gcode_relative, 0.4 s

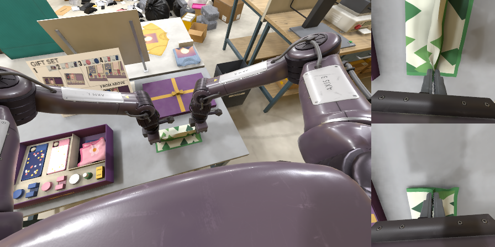R 430 -159 31, 0 0 -100, -100 -2 0, 3. L 429 55 32, 0 1 -100, -100 -1 0, 3. Base. Head -14 60. Camera 121 -17 688, 48 -12 -87, -24 -97 0

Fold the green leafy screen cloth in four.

T1 G91 G1 X0.4 Y0.4 Z-13.4 A0.0 B0.0 C0.0 S0.0
T2 G91 G1 X0.5 Y0.0 Z-13.7 A0.0 B0.0 C0.0 S0.1
